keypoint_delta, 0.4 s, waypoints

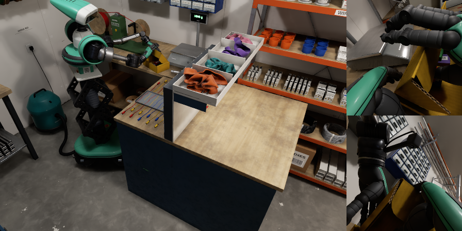R -154 986 2158, 75 26 61, 19 -96 19, 92, tips 15 -5 125, 21 101 125, 4 104 126, -13 100 121, -28 100 104. L -178 1062 2203, -1 97 -25, -100 1 6, 96, tips 15 12 123, 21 -99 126, 4 -106 126, -13 -106 122, -28 -103 103. Base. Camera 1982, 1 63 78, 100 -1 0

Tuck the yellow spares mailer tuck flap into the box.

R503502502505486507498492497t500502501m500500500r500501500l499499500 L499502500499499500499500499t500500501i501508502m500500500r500500500l500499499
